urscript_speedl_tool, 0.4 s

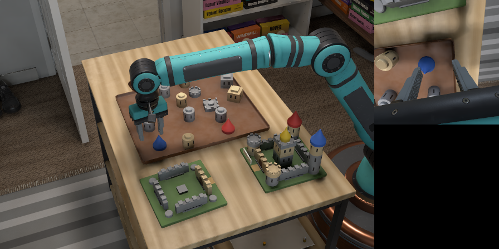R -153 1070 1177, 0 100 0, -90 0 -43, 56. Camera 1165, -2 66 75, 100 4 0

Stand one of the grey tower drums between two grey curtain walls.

speedl(in_tool([-0.207, -0.059, 0.014, 0.02, 0.00, -0.05]), a=5)
rq_move(124)
